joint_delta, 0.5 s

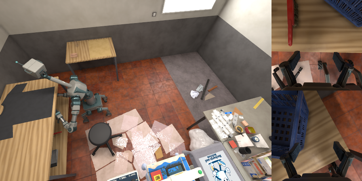R joints 50 -11 -8 108 -25 -103 27, 623 -179 204, 41 -22 -88, -48 -88 -1, 96. L joints 64 56 -50 132 44 -89 56, 503 235 200, 34 -3 -94, -8 -100 0, 96. Torso joints 19. Base. Camera -340 1180 2041, -21 -50 -84, -95 32 5

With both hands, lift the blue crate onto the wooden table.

R704483576181507566582500 L500500500501500500500500 B500500500
